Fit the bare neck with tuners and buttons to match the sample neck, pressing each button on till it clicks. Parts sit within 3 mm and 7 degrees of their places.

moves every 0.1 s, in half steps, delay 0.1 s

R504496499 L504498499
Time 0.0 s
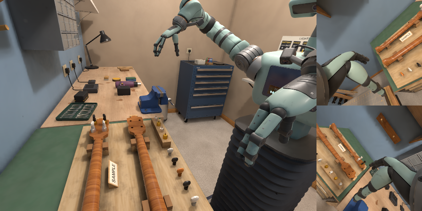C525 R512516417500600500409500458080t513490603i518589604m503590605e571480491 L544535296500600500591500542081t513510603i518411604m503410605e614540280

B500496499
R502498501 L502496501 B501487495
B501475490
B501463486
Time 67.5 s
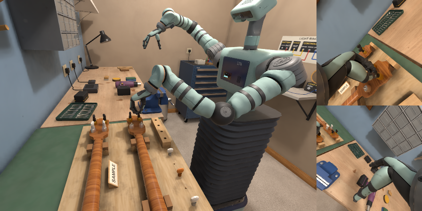C525 R493516502500600500403500474080t513490603i518589604m503590605e563480563 L482579404500600500597500524003t513471604i521456605m506455605e565564377

L508490499t501485495i498507497
L512486499t502486496m499506497
L512488501t501487496
L508492501t501488496i498507497
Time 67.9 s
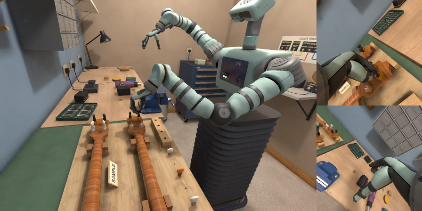C525 R492516501500600500403500474080t513490603i518589604m503590605e564481564 L482578404500600500597500524004t513471604i520455605m505454605e565564377

Li498506498
hold
hold
hold
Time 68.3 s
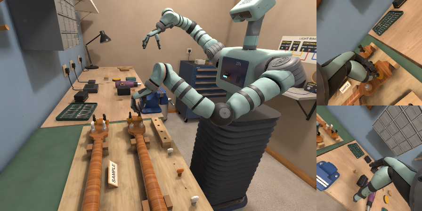C525 R493516501500600500403500474080t513490603i518589604m503590605e564480564 L483577404500600500597500524004t513471604i520455606m505454605e566564377

hold
L504500498t501489496
L504504498
L502504498500498500500m500505497
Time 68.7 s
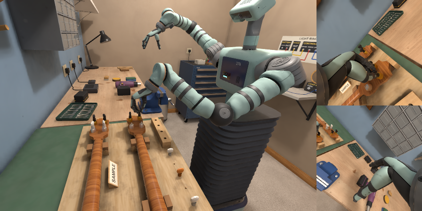C525 R493516501500600500403500474080t513490603i518589604m503590605e564480564 L483578404500600500597500524004t512471604i520455606m505454605e566564377

L502504498
L502502500
hold
hold
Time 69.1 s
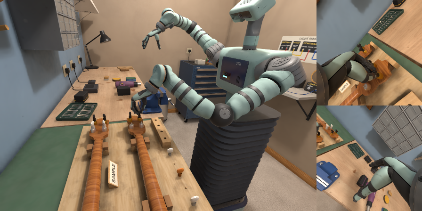C525 R493516501500600500403500474080t513490603i518589604m503590605e564480564 L483579404500600500597500525004t512472604i520456606m506454605e566565377

hold
Lt500494499i499503499m500503499
Lt500499500i500501500m500501500
Lt500501500i500499500m500499500
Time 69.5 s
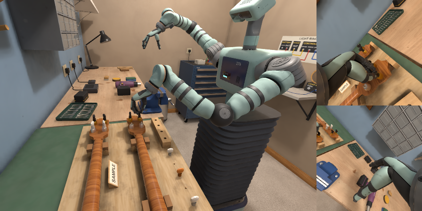C525 R493516501500600500403500474080t513490603i518589604m503590605e564480564 L483579404500600500597500525005t512472605i520455606m506454605e566565377

Lt500501500i500498500m500498500
Lt500502500i500497500m500497500
Lt500502500i500497500m500497500
Lt500508500i500488500m500491500
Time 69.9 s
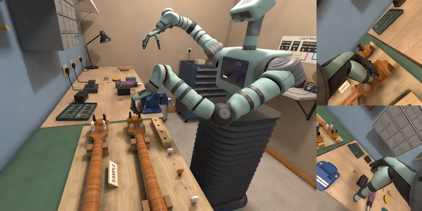C525 R493516501500600500403500474080t513490603i518589604m503590605e564480564 L483579404500600500597500525010t512474605i520453606m506451605e566565377

Lt501508500i500488500m500490500
Lt501505499m500492500
hold
hold
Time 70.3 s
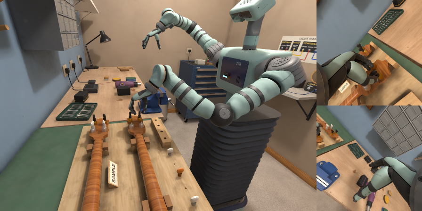C525 R493516501500600500403500474080t513490603i518589604m503590605e564480564 L483579404500600500597500525028t513481604i520441606m506441605e566565377

hold
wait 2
L506496499500514500500t500496500i500505499m500504500
L508496497500524500500
L506496497500518502500t500497501
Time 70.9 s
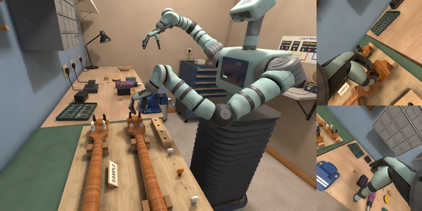C525 R493516502500600500403500474080t513490603i518589604m503590605e564480564 L483579404500600500598500518024t513480604i520443605m506443605e566565376

Lt500501501i499500500m499500500
L502498498502500500500t500497500i499502500m499502500
Lt500498500i500500501m500501500
Lt500496499i500501500
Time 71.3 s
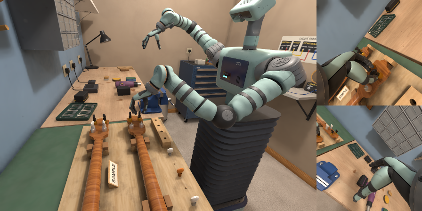C525 R493516501500600500403500474080t513490603i518589604m503590605e564481564 L483579404500600500599500513019t513477604i520446605m505445605e567565374

Lt500499500i500502500m500502500
L504496498t500496500i500506500m500505500
Li500505500
Lt499496500i500506500m500505500
Lt499496500i500506500m500505500
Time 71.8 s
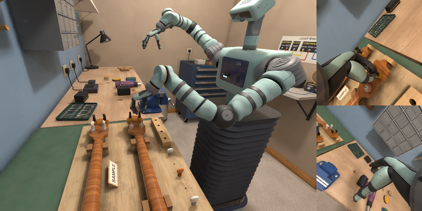C525 R493516501500600500403500474080t513490603i518589604m503590605e564480564 L484579404500600500599500513011t513473604i520450606m505449605e567565374

Lt500496500i500506500m500505500
Lt500501500i500501499m500505500
Lt500496499i499503499m500501499
Lt501491497i499504498m500502498
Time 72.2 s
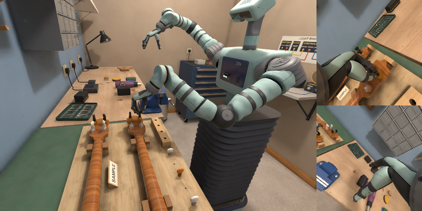C525 R493516501500600500403500474080t513490603i518589604m503590605e564480564 L484579404500600500599500513006t513473605i520454606m506454606e567565374

Lm500501498
Li499505499m500503499
hold
Li499505498
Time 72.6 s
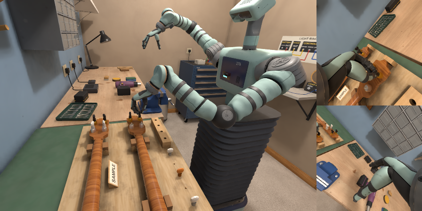C525 R493516501500600500403500474080t513490603i518589604m503590605e564480564 L484579404500600500599500513005t513471604i520454606m506453605e567565374

Lm499504498
hold
hold
L502498498500492500500
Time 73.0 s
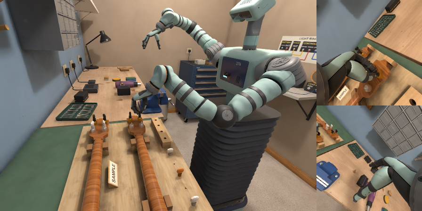C525 R493516501500600500403500474080t513490603i518589604m503590605e564480564 L484579404500600500599500513005t513471604i521454606m505454605e567565374

L502498498500484500500e495494506
L504496500500482500500
L504496500500482500500
hold
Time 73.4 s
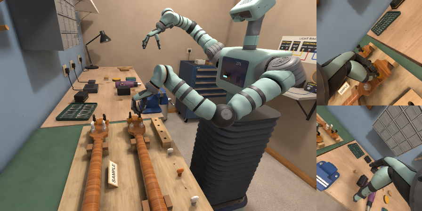C525 R493516501500600500403500474080t513490603i518589604m503590605e564480564 L484579404500600500597500524005t513471604i521455605m505454605e566565376

L502498498
hold
hold
Lt501494499i499503499m500502499
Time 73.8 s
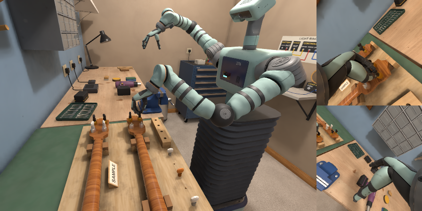C525 R493516501500600500403500474080t513490603i518589604m503590605e564480564 L484579404500600500596500527005t513471604i521455605m505454605e566565376

Lt500498500i500501500m500501500
Lt500501500i500499500m500499500
Li500499500m500499500
Lt500502500i500498500m500498500
Lt500502500i500497500m500497500
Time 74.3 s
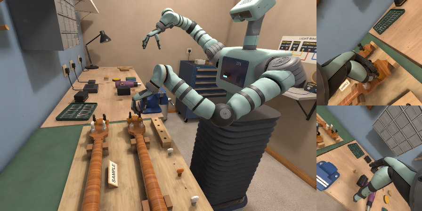C525 R493516501500600500403500474080t513490603i518589604m503590605e564480564 L484579404500600500596500527008t512473605i521453606m505452605e566565376

Lt500506500i500493500m500493500
Lt500509500i500488500m500489500
Lt500506500
Li499494500
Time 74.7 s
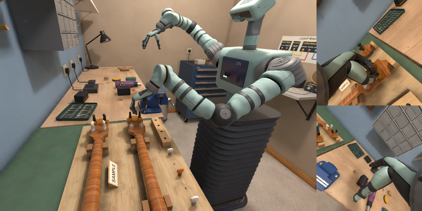C525 R493516501500600500403500474080t513490603i518589604m503590605e564480564 L484579404500600500596500527023t512480605i521444606m505443605e566565376

hold
hold
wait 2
L502478498t501497500i500503500m500503500
L504458496t501495499i500503499m500502499
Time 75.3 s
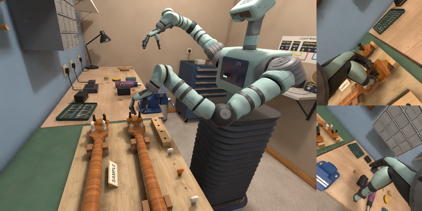C525 R493516501500600500403500474080t513490603i518589604m503590605e564480564 L484579404500600500596500527028t512481605i520440606m505440605e566565376

L513452487t500497500m500502500
L523456474500498500500t500499500i500501500m500501500
L535468458500486500500
L544484444500472500500
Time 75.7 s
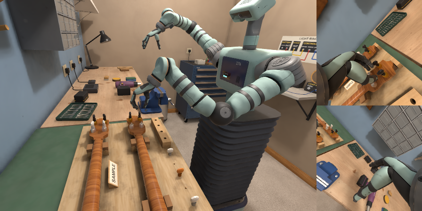C525 R493516502500600500403500474080t513490603i518589604m503590605e564480564 L486570401500600500596500528022t513478604i520443605m505443605e565563376

L544494446500458500500
L539498452498448498500e509518511
L537502456498444498500e506508505
L537502458498444500500e506514517
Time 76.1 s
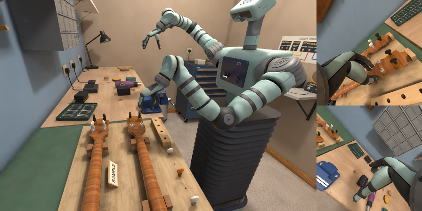C525 R493516501500600500403500474080t513490603i518589604m503590605e564480564 L495569390500600501584500554022t513478604i520443606m505443605e569568376

L537504458498442500500
L535506458500442500500e505530583
L537510458500442500500e506524589
L539516460498444498500e506514573
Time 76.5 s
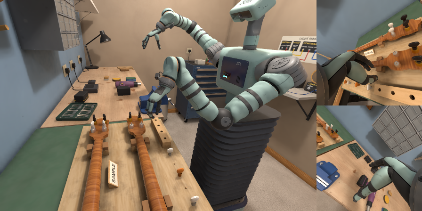C525 R493516501500600500403500474080t513490603i518589604m503590605e564480564 L502570381499600501554500584022t513478604i520443606m505443605e571573386

L537518460498444498500e504504555
L535520459498442498500
L535520459498442498500
L535522459498444500500
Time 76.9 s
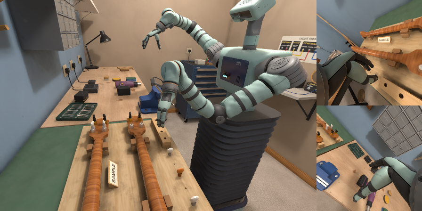C525 R493516502500600500403500474080t513490603i518589604m503590605e564480564 L509574372499600501514499599022t513478604i520443606m505443605e572575399

L532522461498452500500
L530522463498462498500
L525514473498476500500
L516508484
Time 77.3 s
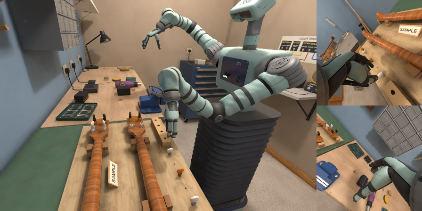C525 R493516501500600500403500474080t513490603i518589604m503590605e564480564 L516579363500600501478499597022t513478604i520443606m505443605e572575403

L509502491500498500500
hold
L502498498
hold
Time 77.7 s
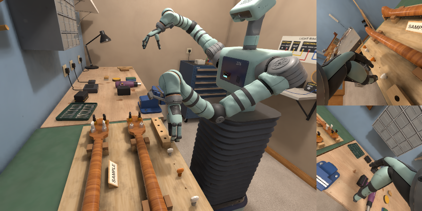C525 R493516501500600500403500474080t513490603i518589604m503590605e564480564 L518580361500600500473500596022t513478604i520443606m505443605e573576402

hold
hold
hold
L502510498
L502526498
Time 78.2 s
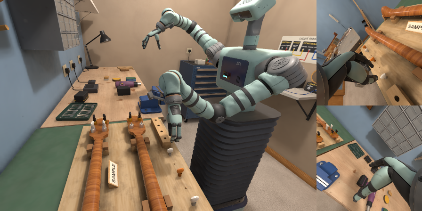C525 R493516501500600500403500474080t513490603i518589604m503590605e564480564 L518582361500600500473500596022t513478604i520443606m505443605e573576402

L502538498
L502542498e517520476
L502538498500500500500e517518472
L502532496e513514477
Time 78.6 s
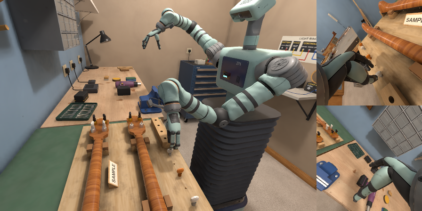C525 R493516501500600500403500474080t513490603i518589604m503590605e564480564 L518591361500600500473500596022t513478604i520443606m505443605e577580398

L502522496e510510483
L502512498e505506489
L504504500e503502492
L504500500e500500496
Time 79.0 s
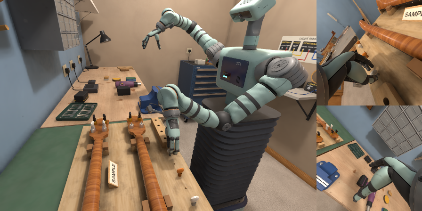C525 R493516501500600500403500474080t513490603i518589604m503590605e564480564 L518594361500600500473500596022t513478604i520443606m505443605e578582395

L502498498
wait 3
Lt500496500i500506500m500505500
hold
Lt500496500i500506500m500505500
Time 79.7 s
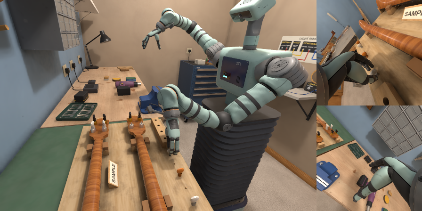C525 R493516501500600500403500474080t513490603i518589604m503590605e564480564 L518595361500600500473500596018t513476604i520446606m505445605e579582395

Lt500496500i500506500m500505500
Lt500496500i500506500m500505500
Lt500496500i500506500m500505500
Lt500495500i500506499m500505500
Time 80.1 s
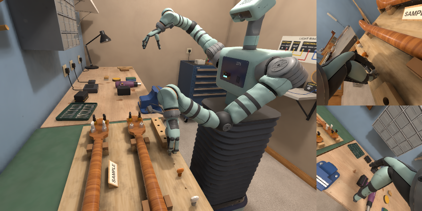C525 R493516501500600500403500474080t513490603i518589604m503590605e564480564 L518595361500600500473500596008t513472605i520452606m505451605e579582395

Lt500498500i500503499m500501500
Lt501494498i499504498m500502498
Lt501489496i498505498m500503497
L502488498m500504498
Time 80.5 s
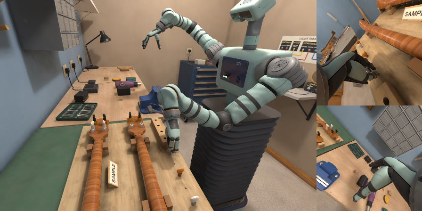C525 R493516501500600500403500474080t513490603i518589604m503590605e564480564 L518595361500600500473500596005t513471605i521455606m506453605e578582395

L502470498t501489496i498506498m499505498
L502448500500502500500t501490497
L500428502500508500500
L493424505500522500500m500505498
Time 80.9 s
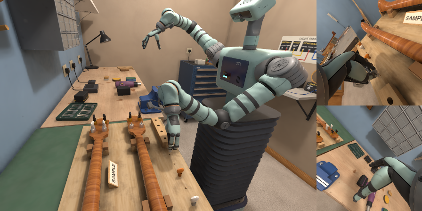C525 R493516501500600500403500474080t513490603i518589604m503590605e564480564 L517587361500600500475500597004t512470604i520454606m505453605e574578399

L487430509500540500500
L478440514500552500500
L470452519500556500500
L463466524500556500500e492492459
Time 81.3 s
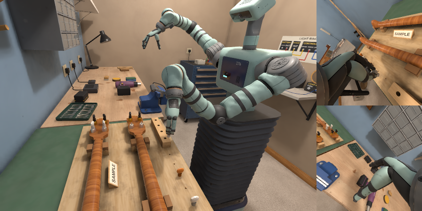C525 R493516501500600500403500474080t513490603i518589604m503590605e564480564 L513572364500600500507500600004t512471605i520455606m505453605e571575396

L457480529500556500500e495492451
L454488531500558502500
L452494533502558502500
L452498533502556500500e495480431
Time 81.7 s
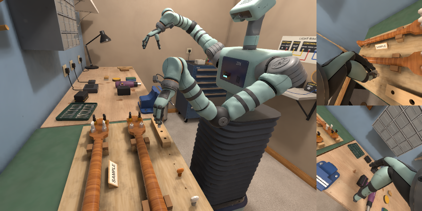C525 R493516501500600500403500474080t513490603i518589604m503590605e564480564 L504569369500600499543501590004t512471605i520455606m505453605e571574389

L452498531502556500500
L452500531504558500500
L450498533504558502500
L450498533504556502500
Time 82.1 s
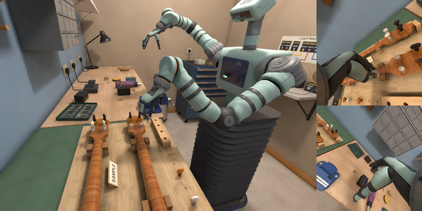C525 R493516501500600500403500474080t513490603i518589604m503590605e564480564 L493569377501600499578500563004t512471605i520455606m505453605e569568375

L448500535504552502500
L450504533502540502500
L457512527502522502500
L472518519
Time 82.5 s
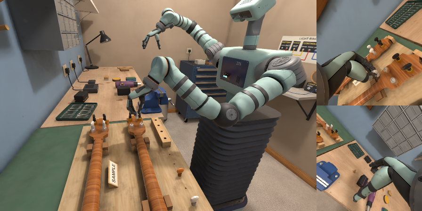C525 R493516501500600500403500474080t513490603i518589604m503590605e564480564 L481569385500600499595500530004t512471605i520455606m505453605e566560370

L489520509
L500514502502500500500
hold
hold
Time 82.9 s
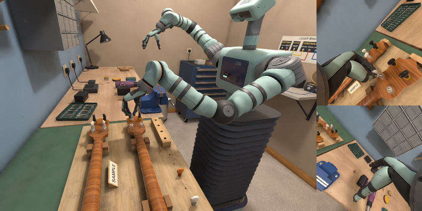C525 R493516501500600500403500474080t513490603i518589604m503590605e564480564 L477574388500600500596500527004t512471605i520455606m505453605e564559372

hold
hold
hold
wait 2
L500504496
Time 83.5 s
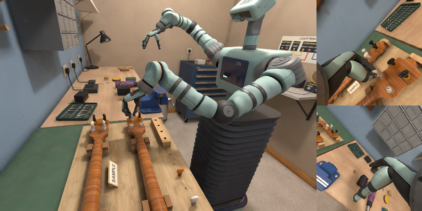C525 R493516501500600500403500474080t513490603i518589604m503590605e564480564 L477574388500600500596500527004t512471605i520455606m505453605e564559372

L498510496500502500500
L500510498
L502510498
L502508498
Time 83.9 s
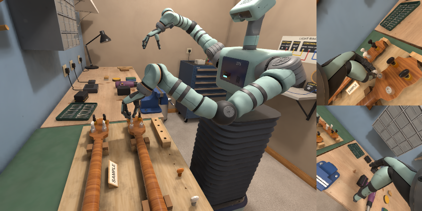C525 R493516501500600500403500474080t513490603i518589604m503590605e564480564 L476576387500600500597500526004t512471605i520455606m505453605e565560372

L502504498
L504502498
hold
L504498498
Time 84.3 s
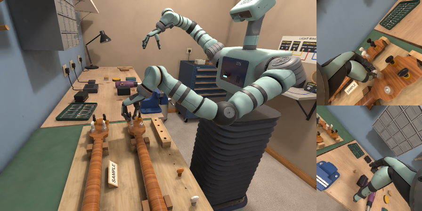C525 R493516501500600500403500474080t513490603i518589604m503590605e564480564 L476578387500600500597500526004t512471605i520455606m505453605e565561372

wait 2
L506500501t502486495i499508497m500506497
L508504501t503478491i498512495m499510495
L508508499t504472486i496515493m499513493
L506510499
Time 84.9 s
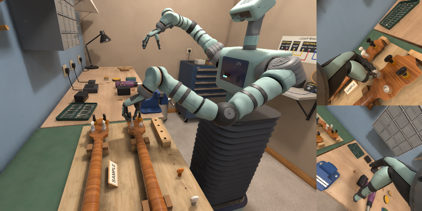C525 R493516501500600500403500474080t513490603i518589604m503590605e564480564 L477579388500600500597500526003t513470604i522456606m506453605e566562372

L506516499i494513494
L506520501t505473487m496514493
L506524499t504473487m496513493
L506524499
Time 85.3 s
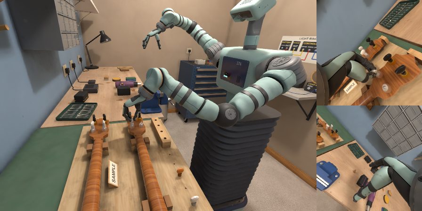C525 R493516502500600500403500474080t513490603i518589604m503590605e564480564 L478579388499600500597501526002t512469604i521456606m507452605e566562372

L506524497
L504524496
hold
hold
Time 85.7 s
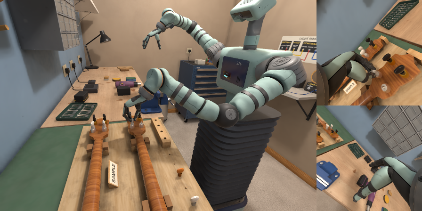C525 R493516502500600500403500474080t513490603i518589604m503590605e564480563 L478580388499600500597501526002t511469604i520456606m506452604e566562371

L504516496t505476489m498513495
L504506496t504480492i497512495m498511496
L502500496t504482493i497510496m498510496
L500494498t503484494i497509496m499509496
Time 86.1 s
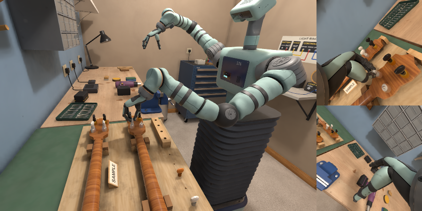C525 R493516502500600500403500474080t513490603i518589604m503590605e563480563 L478579388500600500597500526003t511469604i521456606m506452605e566562372

L500490498t503485495i497508497m500508497
L500486498t503486495m500507497
Lt503487495i498507497
L502492500
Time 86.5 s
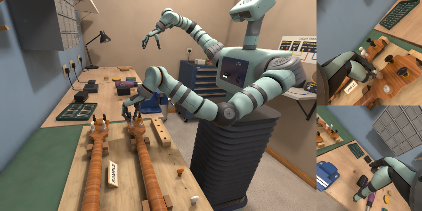C525 R493516501500600500403500474080t513490603i518589604m503590605e564480564 L477578387500600500597500526003t511470604i521456606m506452605e565561372

Lt502488496m499506497
L502496498i498506498
Lm499506498
hold
